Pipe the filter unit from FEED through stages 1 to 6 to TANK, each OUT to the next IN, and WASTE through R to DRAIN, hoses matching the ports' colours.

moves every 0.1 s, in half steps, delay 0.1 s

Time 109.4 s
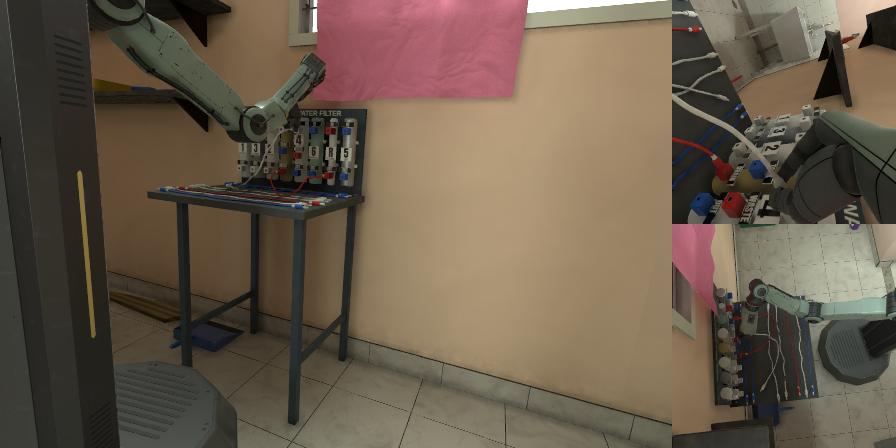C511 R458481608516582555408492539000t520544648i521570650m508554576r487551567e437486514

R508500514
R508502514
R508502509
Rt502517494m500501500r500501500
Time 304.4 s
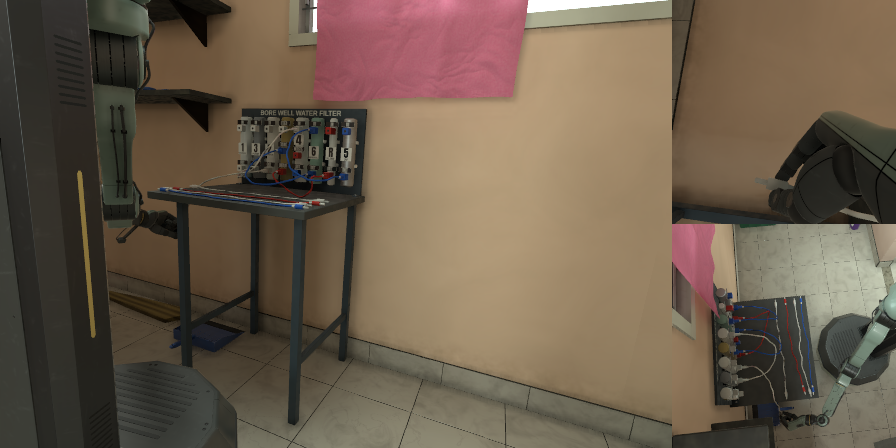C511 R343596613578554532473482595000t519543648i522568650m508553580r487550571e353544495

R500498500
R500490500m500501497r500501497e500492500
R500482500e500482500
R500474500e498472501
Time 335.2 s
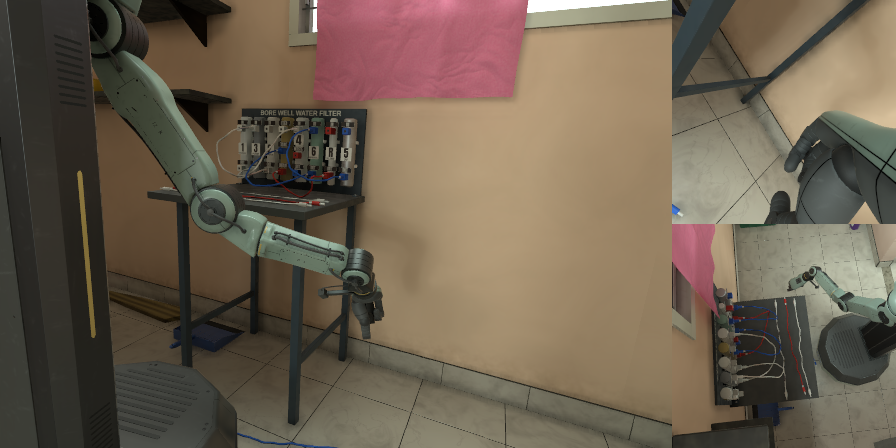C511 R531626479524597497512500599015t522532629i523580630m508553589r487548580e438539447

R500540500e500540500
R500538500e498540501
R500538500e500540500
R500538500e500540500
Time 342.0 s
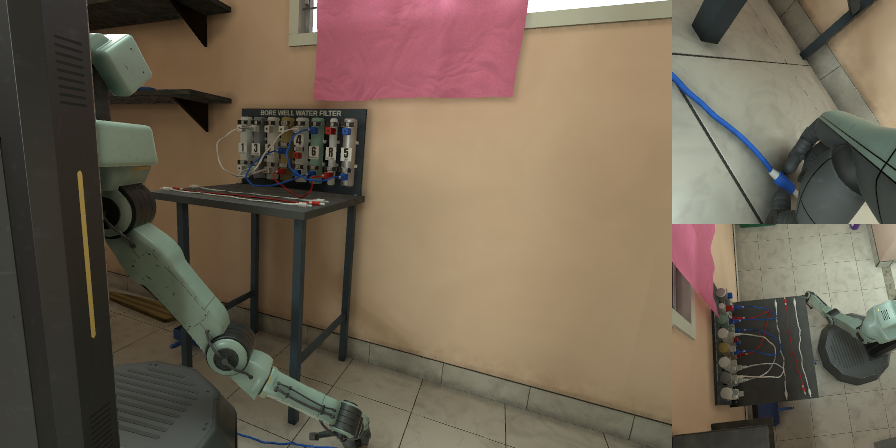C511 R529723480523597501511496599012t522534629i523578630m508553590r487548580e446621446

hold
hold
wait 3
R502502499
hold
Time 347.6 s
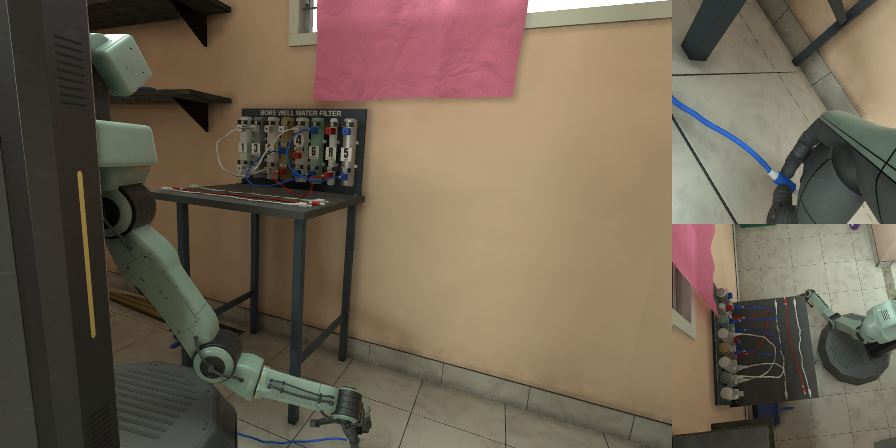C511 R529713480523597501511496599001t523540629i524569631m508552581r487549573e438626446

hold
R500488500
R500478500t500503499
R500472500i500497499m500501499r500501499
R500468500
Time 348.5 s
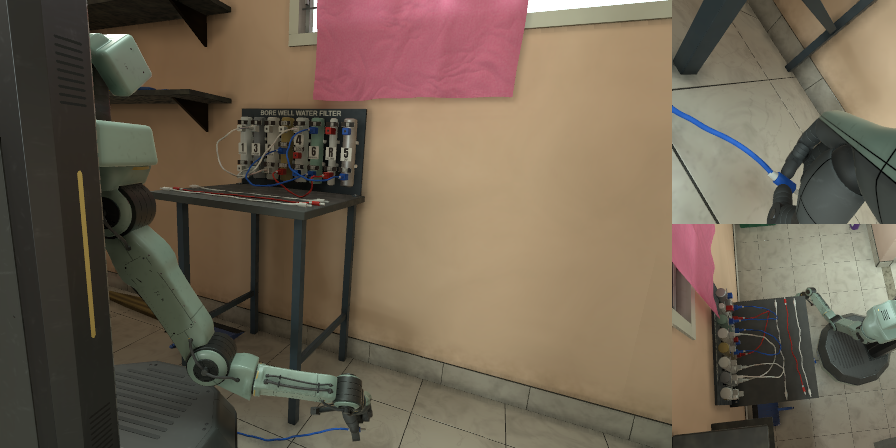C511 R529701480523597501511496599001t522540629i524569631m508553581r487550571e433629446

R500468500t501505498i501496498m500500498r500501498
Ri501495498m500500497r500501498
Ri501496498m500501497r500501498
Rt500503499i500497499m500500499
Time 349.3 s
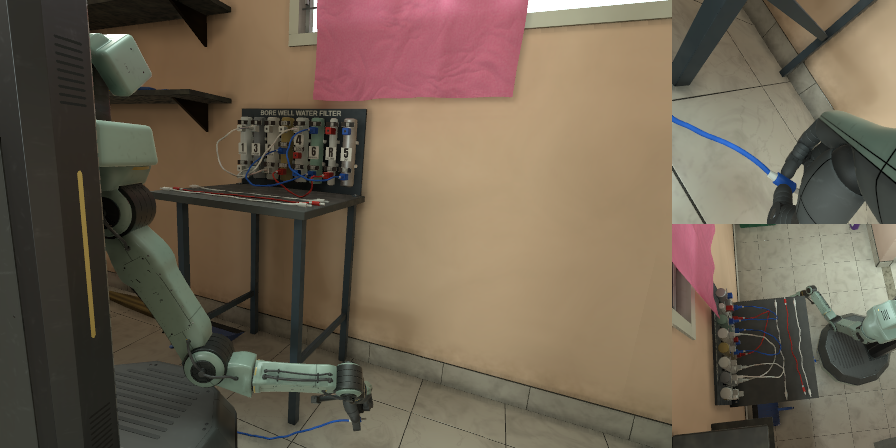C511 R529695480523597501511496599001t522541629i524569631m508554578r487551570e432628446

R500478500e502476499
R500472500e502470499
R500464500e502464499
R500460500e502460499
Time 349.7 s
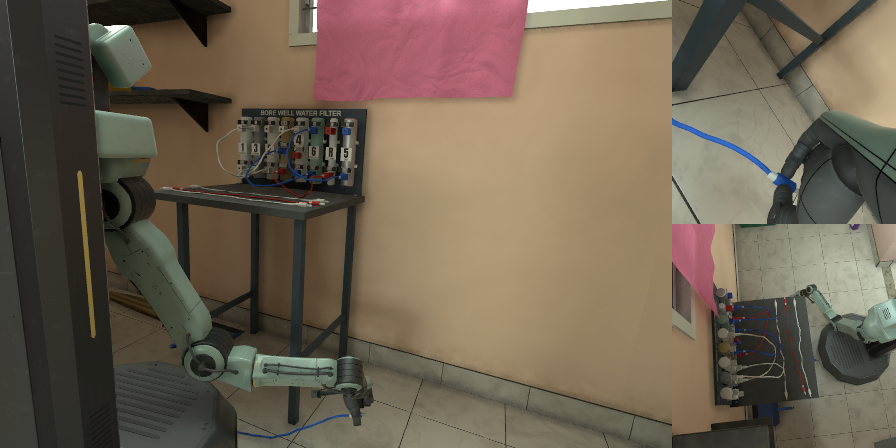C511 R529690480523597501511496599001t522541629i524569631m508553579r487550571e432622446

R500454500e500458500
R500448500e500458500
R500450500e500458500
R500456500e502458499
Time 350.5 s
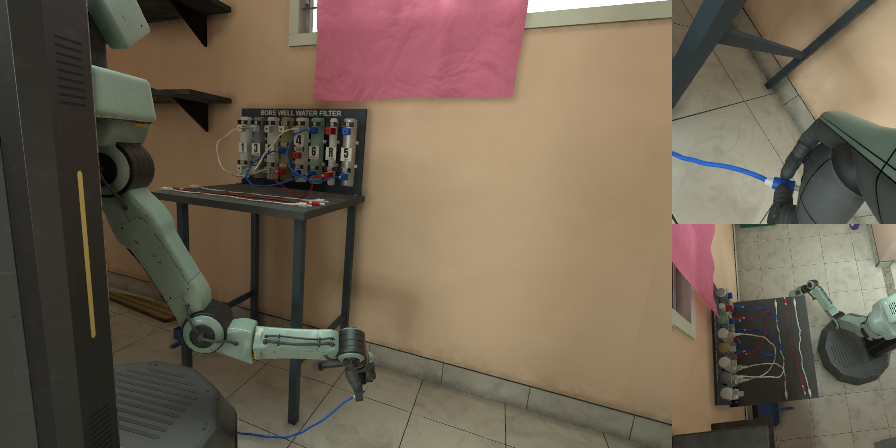C511 R529670480523597501511496599001t522541629i524568631m508553579r487550571e432604446

R498456501e500458500
R498456501e500458500
R500456500e502458499
R500458500e502458499
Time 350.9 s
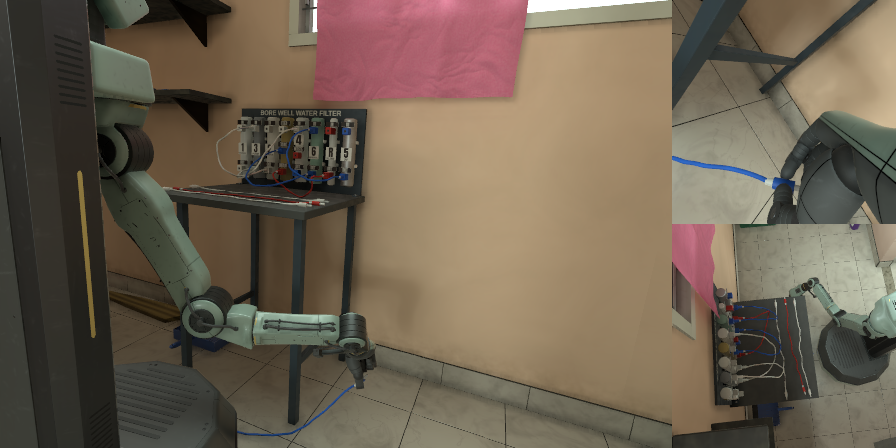C511 R529660480523597501511496599001t522541629i524568631m508553579r487550571e432594446

R500458500e502458499
R500458500e502458499
R500460500e502458499
R500458500e502458499
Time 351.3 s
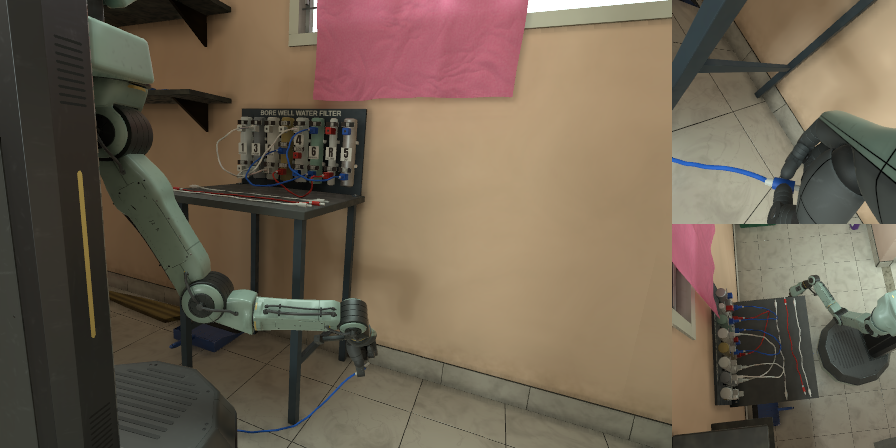C511 R529651480523597501511496599001t522541629i524568631m508553579r487550571e432585446

R500458500e502458499
R500458500e502458499
R500458500e502458499
R500458500e502458499
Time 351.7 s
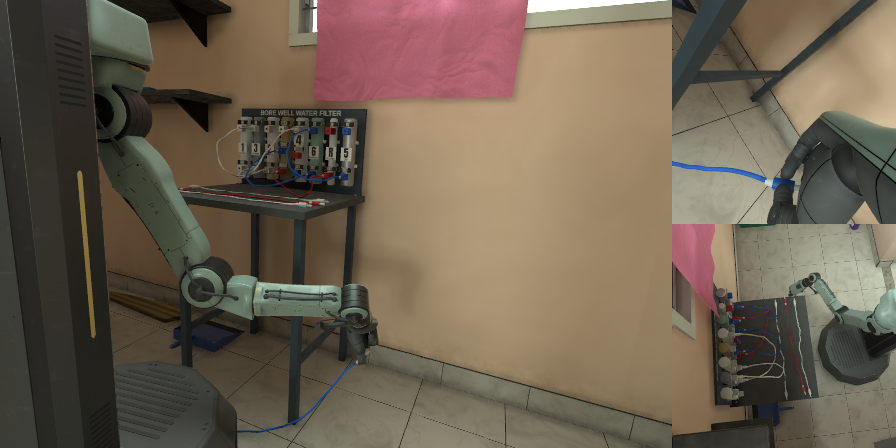C511 R529642480523597501511496599001t522541629i524569631m508553579r487550571e432576446

R500460500e502458499
R500458500e502458499
R500458500t501503499i501496498e502458499
R500458500e500458500
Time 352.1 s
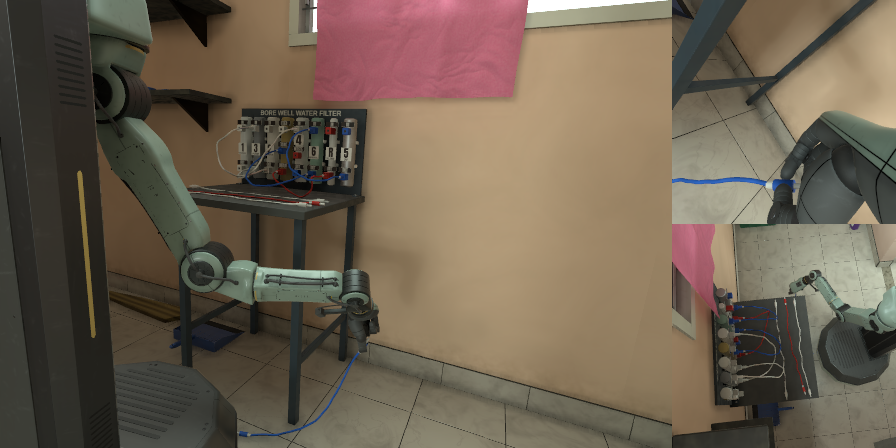C511 R529633480523597501511496599001t522541629i524569631m508553579r487550571e432567446

R500458500e500458500
R500456500e500458500
R500456500e500458500
R500458500e500458500
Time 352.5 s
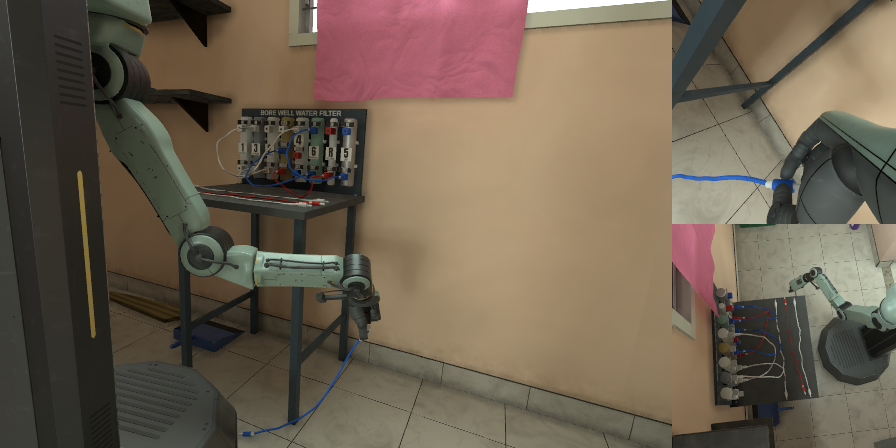C511 R529623480523597501511496599001t523541629i525568631m508553579r487550571e432557446

R500460500e502458499
R500458500e500458500
R500458500e500458500
R500458500e500458500
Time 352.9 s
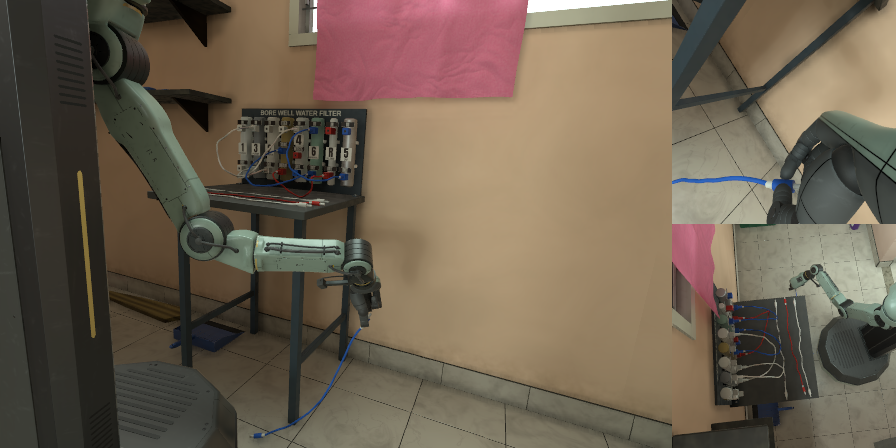C511 R529614480523597501511496599001t523541629i525568631m508553579r487550571e432548446

R500458500e500458500
R500456500e500458500
R498458501e500458500
R498460501e500458500
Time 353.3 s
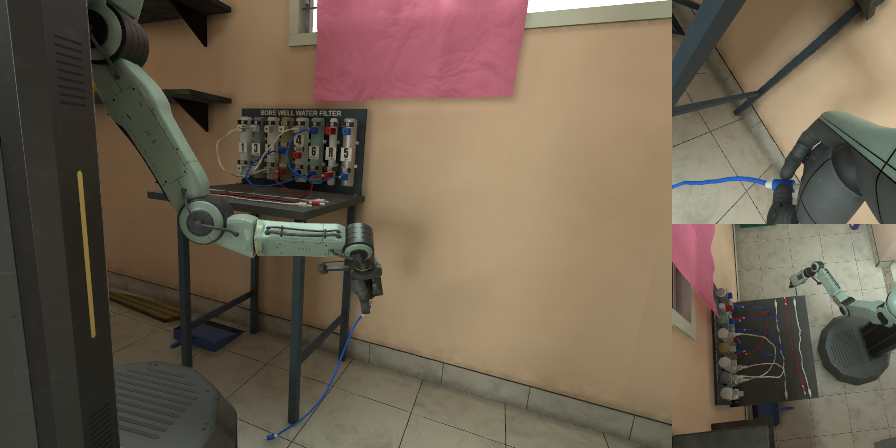C511 R529605480523597501511496599001t523541629i525568631m508553579r487550571e432539446

R500466500e502458499
R500470500e503458498
R500476500e502468499
R500482500e502480499
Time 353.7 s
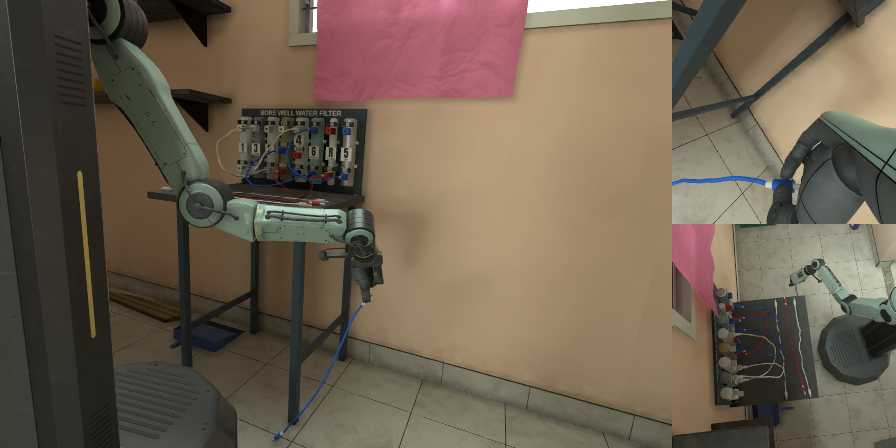C511 R529598480523597501510496599001t523541629i525568631m508553579r487550571e432530446

R500488500e500490500
hold
hold
hold
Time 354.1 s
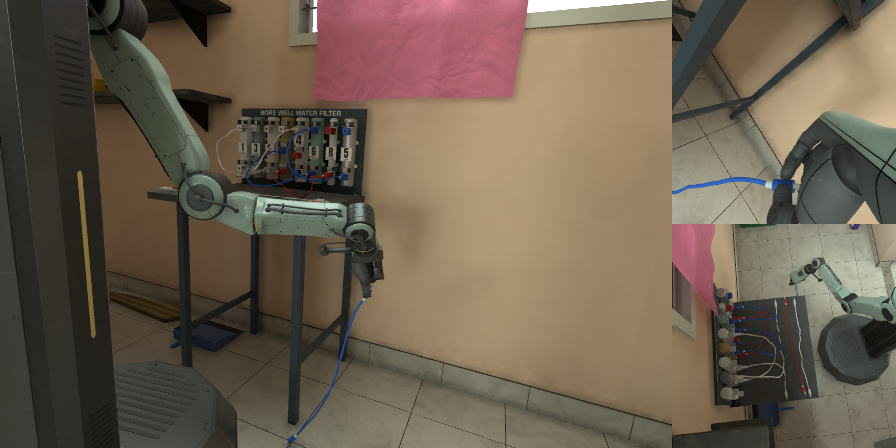C511 R529596480523597501511496599001t523541629i525568631m508553579r487550571e432529446

hold
R500496500
R500482500e502484499
R499468498e502468499
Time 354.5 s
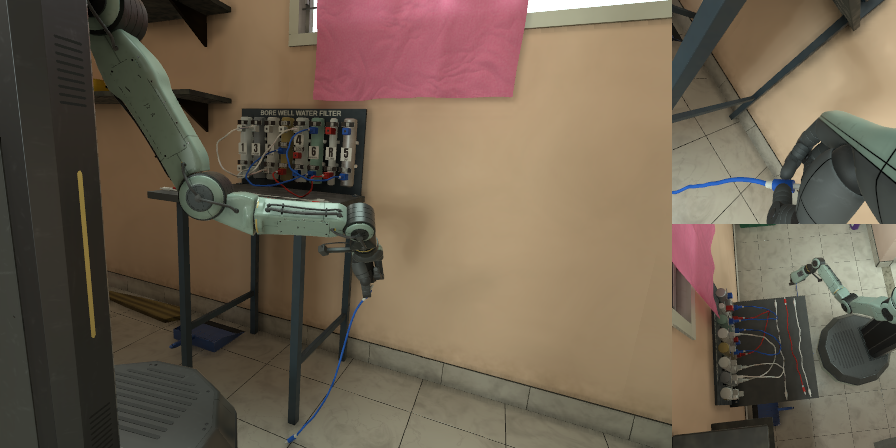C511 R529595480523597501511496599001t523541629i525568631m508553579r487550571e432528446

R500462500e502460499
R500470500e502468499
R500482500e502482499
hold
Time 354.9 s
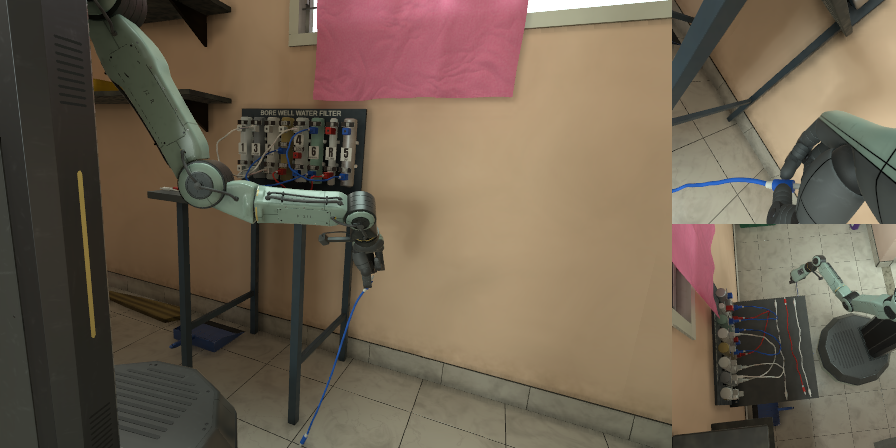C511 R529588480523597501511496599001t523541629i525568631m508553579r487550571e432521446

hold
hold
hold
hold
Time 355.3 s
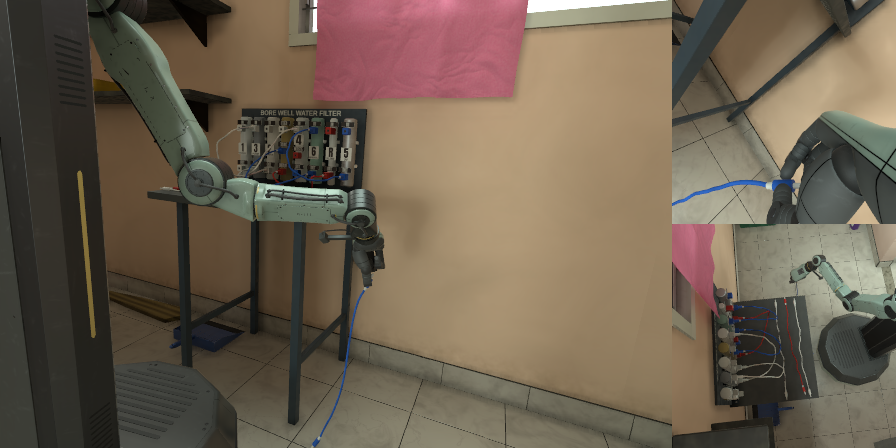C511 R529588480523597501511496599001t523541629i525568631m508553579r487550571e432521446

hold
hold
hold
hold
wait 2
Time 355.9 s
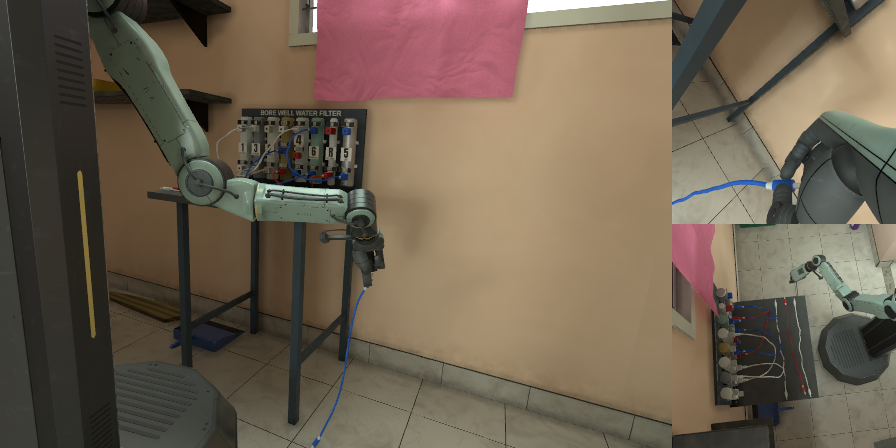C511 R529588480523597501511496599001t523541629i525568631m508553579r487550571e432521446

hold
R500498500
R500490500e500492500
R500478500e502478499
R500464500e502464499
R500454500e500458500
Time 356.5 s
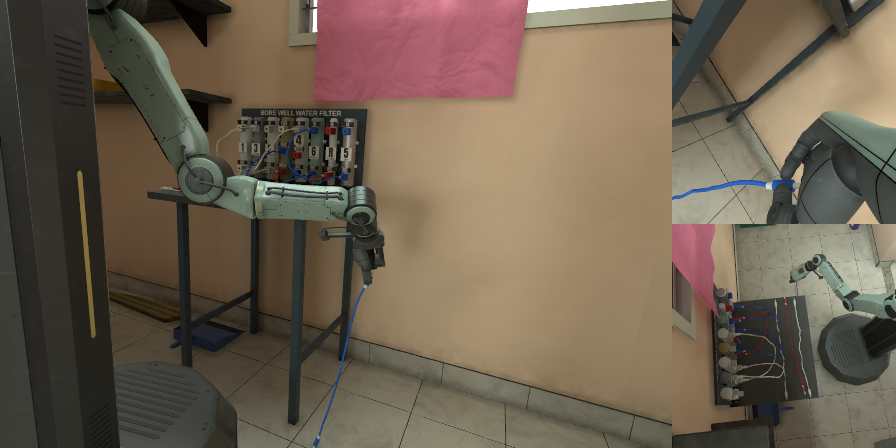C511 R529585480523597501511496599001t523541629i525568631m508553579r487550571e432517446

R500446500e500458500
R498450501e500460500
R498458501e500460500
R500462500e502458499
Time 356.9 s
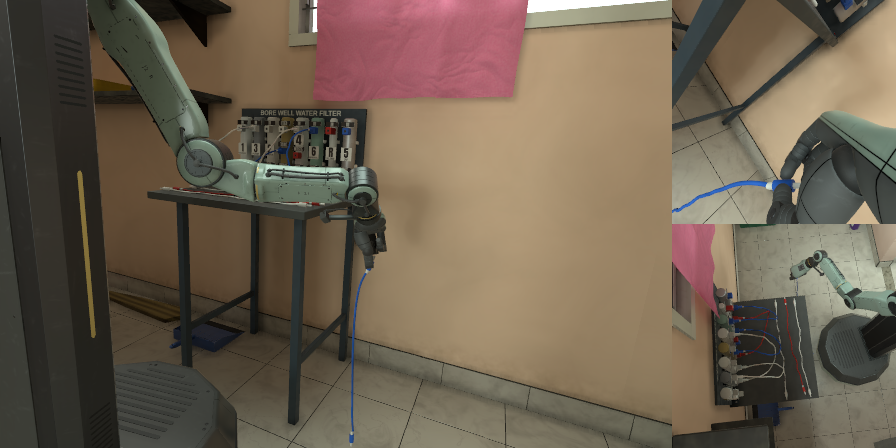C511 R529574480523597501511496599001t523541629i525568631m508553579r487550571e432508446

R500460500e502458499
R500456500e502458499
R500458500e502458499
R500460500e502458499
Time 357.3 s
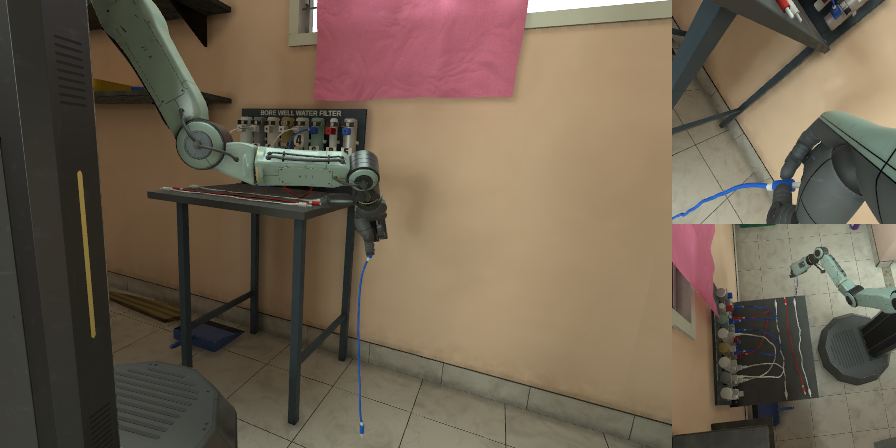C511 R529564480523597501511496599001t523541629i525568631m508553579r487550571e432499446

R500460500e500458500
R500460500e500458500
R500462500e502458499
R500470500e502460499
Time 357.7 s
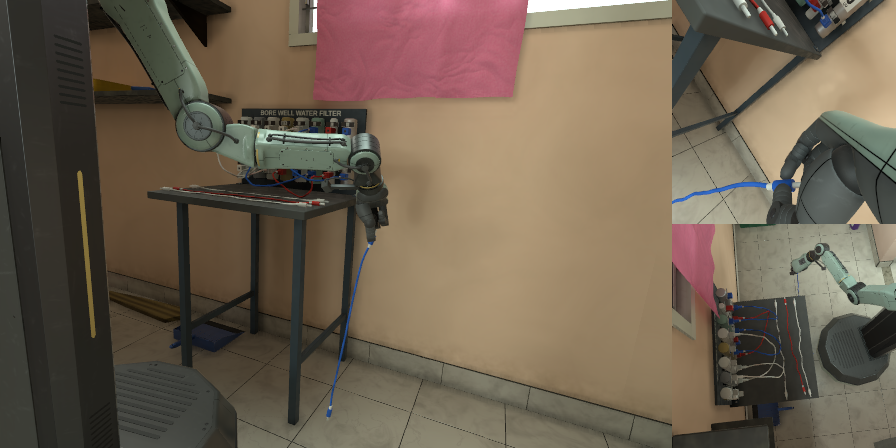C511 R529556480523597501511496599001t523541629i525568631m508553579r487550571e432489446

R500484500e502476499
hold
hold
hold
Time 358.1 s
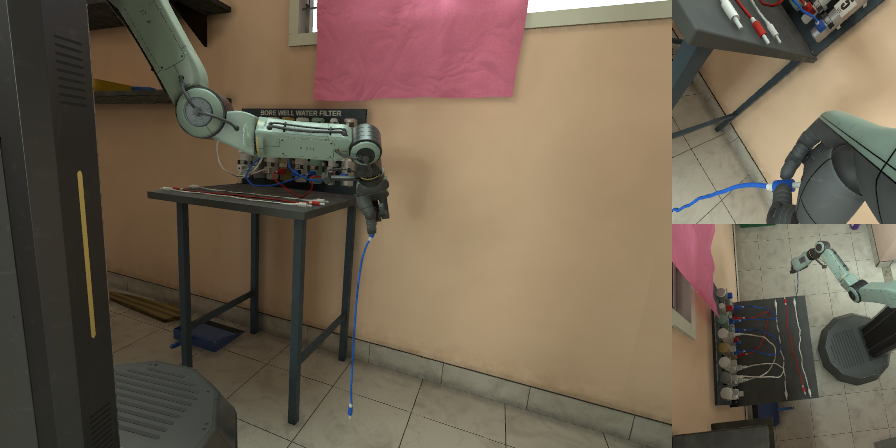C511 R529553480523597501511496599001t523541629i525568631m508553579r487550571e433486446

hold
hold
hold
R475482493501490497500
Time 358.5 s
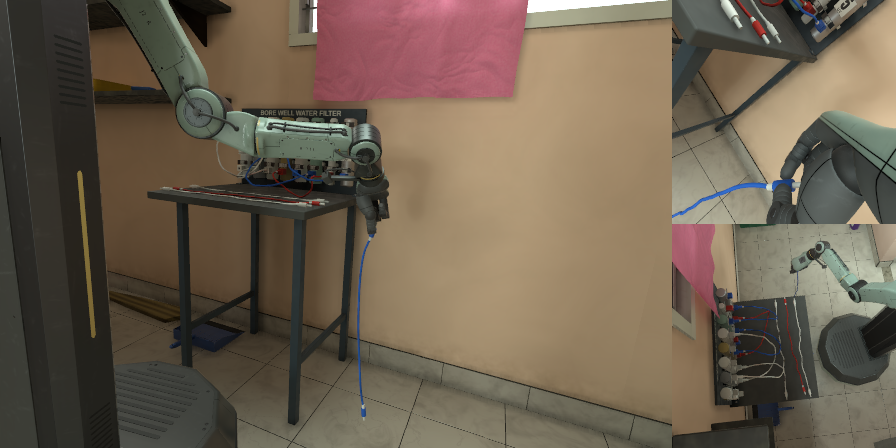C511 R529553480523597501511496599001t523541629i525568631m508553579r487550571e432486446

R448464491501480495500
R426450487501472490500
R412442488501466490500t500504498i501495497m500500499r500500499
R404442493499462491500t500505498m500500498r500501498
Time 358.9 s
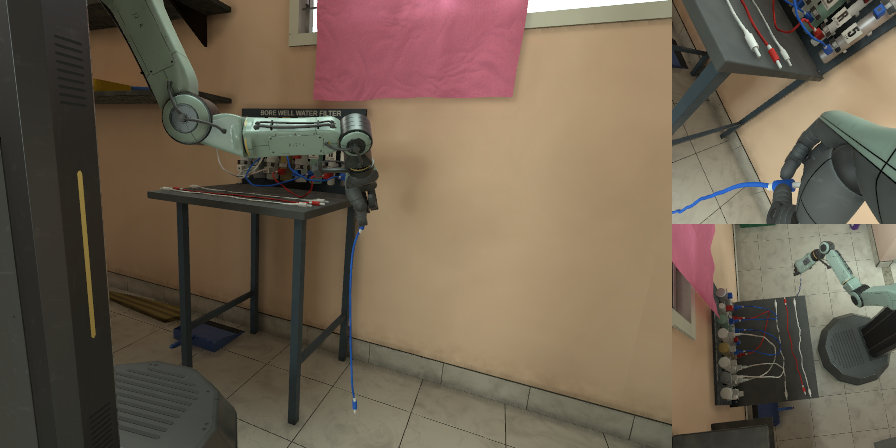C511 R517544478528596506494496600001t523541629i525568631m508553579r487550571e420492444

R401446500499460491500t500506498i501494496
R398454508499460491500i501493496m500500498r500501498
R397460518499460491500t501507497
R397468529500460493500
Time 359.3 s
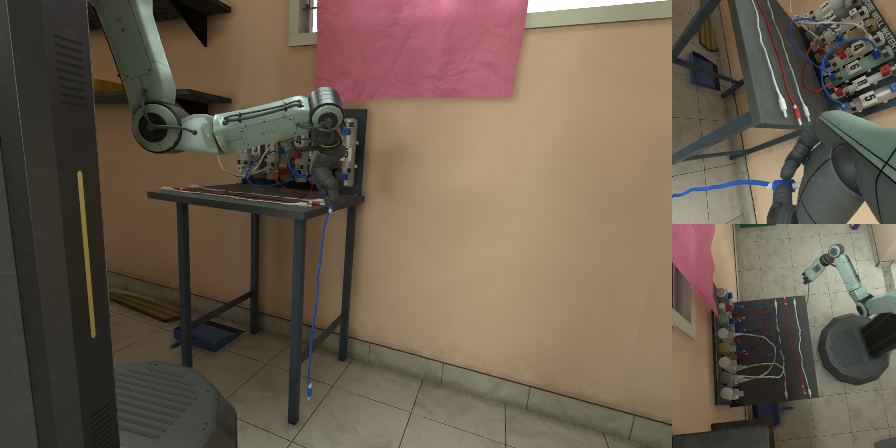C511 R496533479533593514466498594001t523541629i525568631m508554577r487552568e406496445

R399476537500460496500m500501499
R400484544501462497500
R402488550503462498500
R402492554504464500500
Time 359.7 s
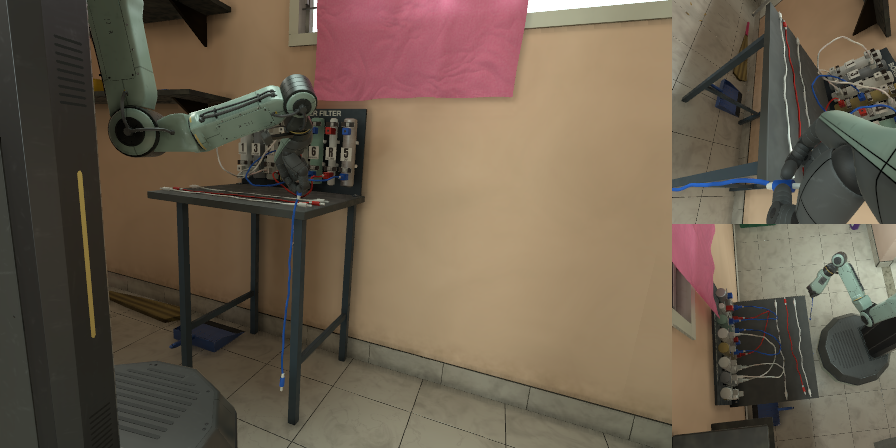C511 R474528488533591524440500580001t523541629i524568631m508554576r487552568e394498446

R403494556504466500500
R406494557504466500500
R405494555503466501500
R404496553503468501500
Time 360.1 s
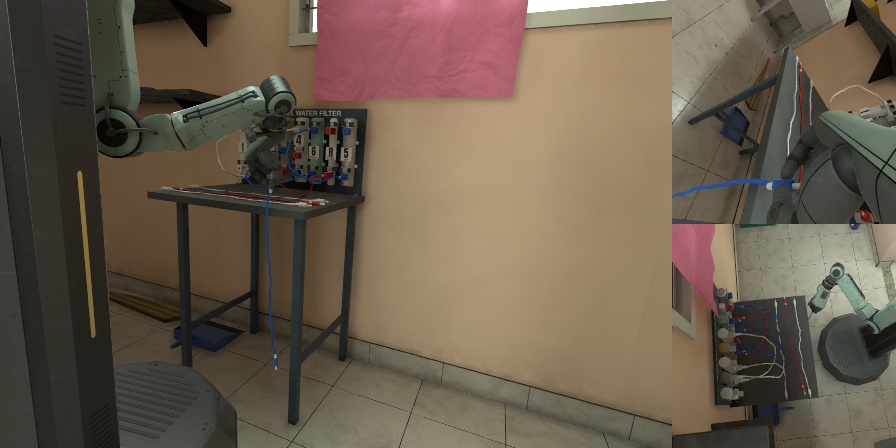C511 R453526501527590533422500563001t523541629i524568631m508555576r487552568e384498445

R400496551503470501500
R400496546503470501500
R398498543501472502500
R398500540499476503500
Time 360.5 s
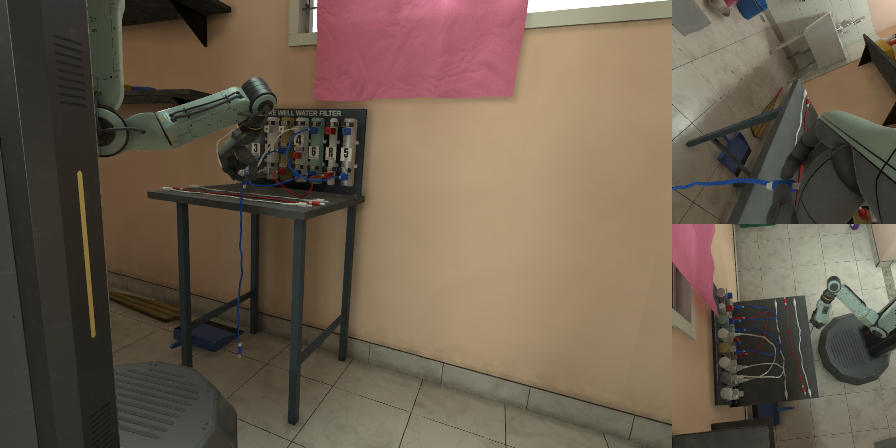C511 R431526512520590539410501544001t523541629i524568631m508554576r487552568e377498441

R400500539497480502500
R404500537496486500500
R410500536496490500500
R413500534496492500500
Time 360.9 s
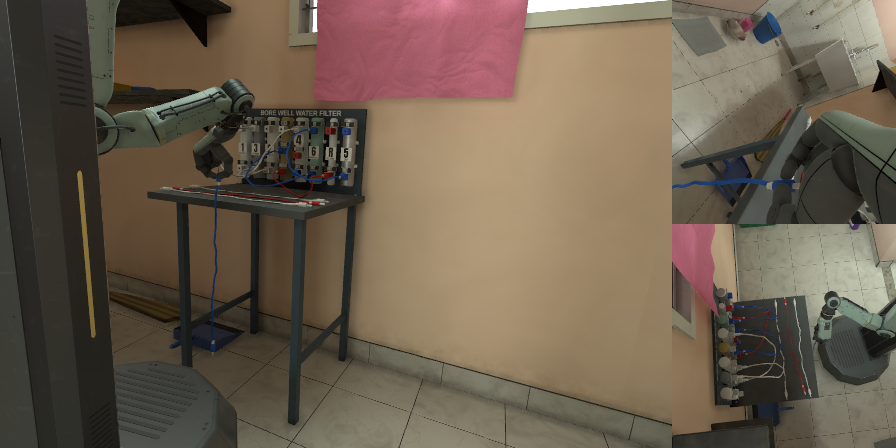C511 R410526520516591537405503533001t523541629i524568631m508554576r487552568e375497434

R417500536496496500500
R419500535496500500500
R420500534496502500500
R420500534496502498500
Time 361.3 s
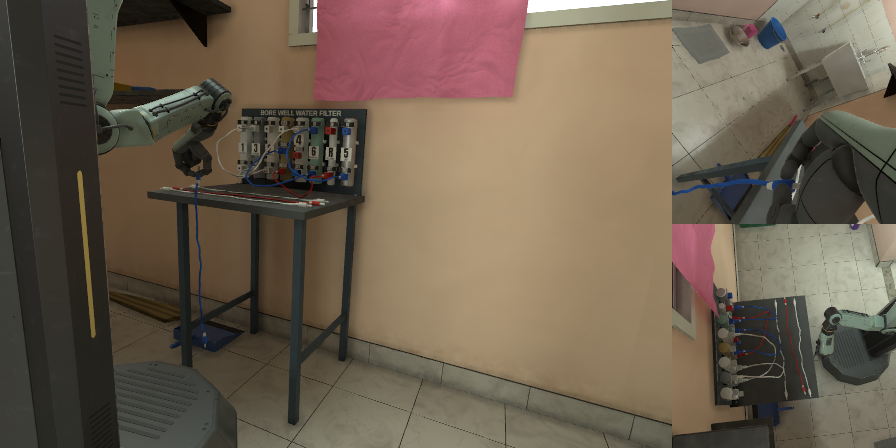C511 R392526527516593533405506531001t523541629i524568631m508554576r487552568e378497431

R420500534499504498500
R419498533499504498500
R418498531502506499500
R412498532503506501500
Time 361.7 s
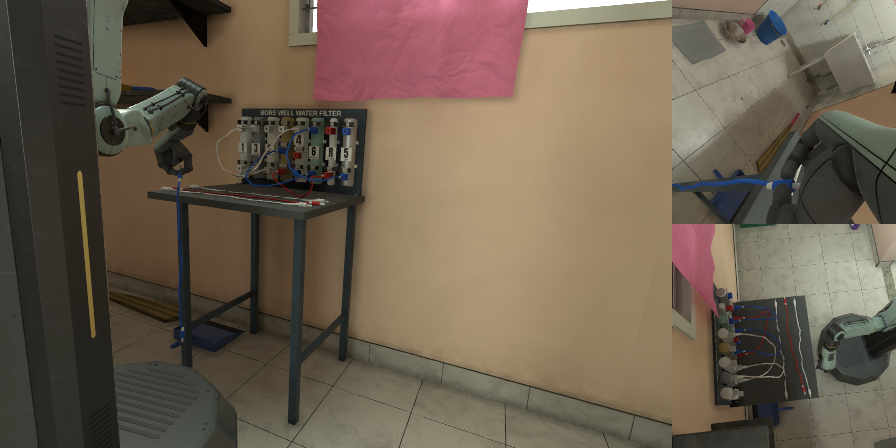C511 R376526535520593530406510534001t523541629i524568631m508554576r487552568e383498432

R407498531504506500500
R403498533507504500500
R404500534509504504500
R405500536510504506500
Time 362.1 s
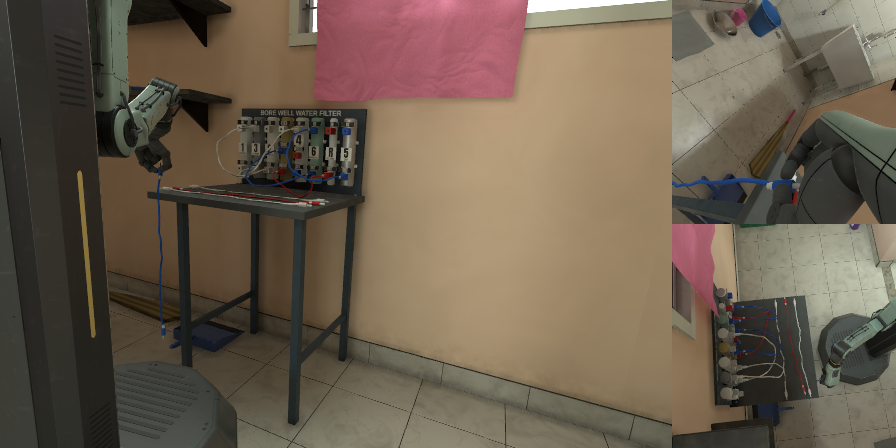C511 R356526542523592532408509538001t523541629i524568631m508554576r487552568e386498438

R408500541508508507500
R416500551506520506500
R431498561502534503500
R452498565498546501500
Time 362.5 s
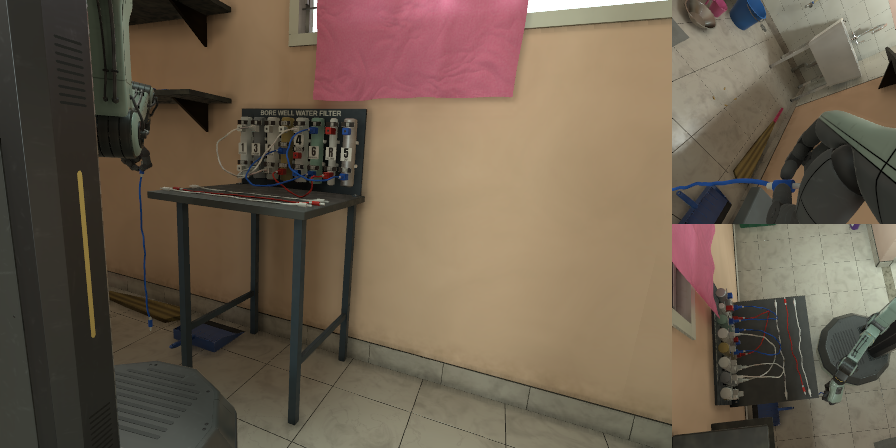C511 R338526552525591533413505550001t523541629i524568631m508554576r487552568e382498449

R471500565497554499500
R483500563502558499500
R493498560506560499500
R502496559509558499500
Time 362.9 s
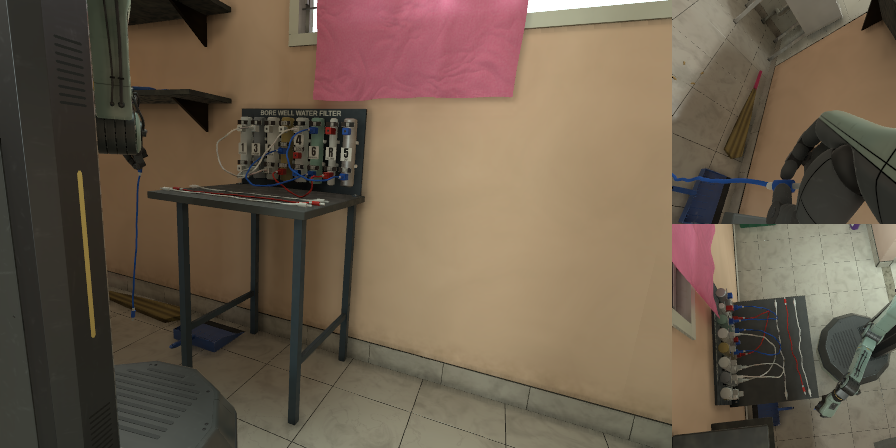C511 R333526565536591519441507580001t523541629i524568631m508555576r487552568e373496463

R511496556509558499500
R524494553506560499500
R534492552502560496500
R542492549502560496500
